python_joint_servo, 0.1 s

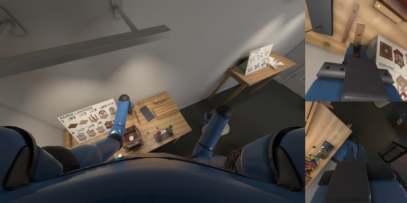R joints 31 -3 122 0 -114 -19, 369 -392 257, 9 -6 -99, -22 -98 3, 18. L joints -1 14 75 0 -89 -139, 522 211 111, 1 0 -100, -65 76 0, 19. Torso joints 839. Base. Camera 99 0 965, 54 0 -84, 0 -100 0
right.servo_j([0.549, -0.045, 2.136, 0.000, -1.983, -0.332])
right.gripper.move(0.018)
left.servo_j([-0.011, 0.244, 1.317, -0.002, -1.552, -2.421])
left.gripper.move(0.019)
torso.move(0.839)
base.move(0.000, 0.000, 0.000)

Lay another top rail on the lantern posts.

left.servo_j([-0.045, 0.189, 1.466, -0.004, -1.651, -2.227])
left.gripper.move(0.000)
